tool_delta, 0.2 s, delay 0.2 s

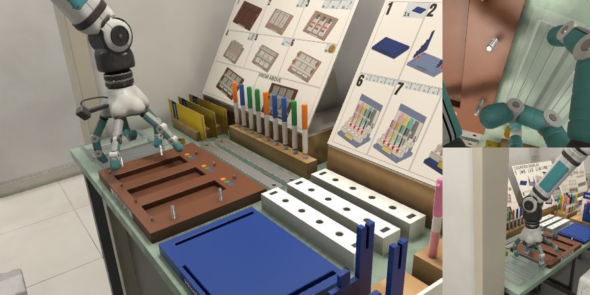R -227 362 871, 3 100 -6, 9 5 99, 121, tips 0 -119 127, 62 -21 147, -13 -17 94, -40 53 146, -111 -36 129. Base. Camera 392, -3 39 92, 100 9 0

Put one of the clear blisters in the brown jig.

R471461454500500500511t500499500i515490497m500500501r487511497l500500500 B500500500
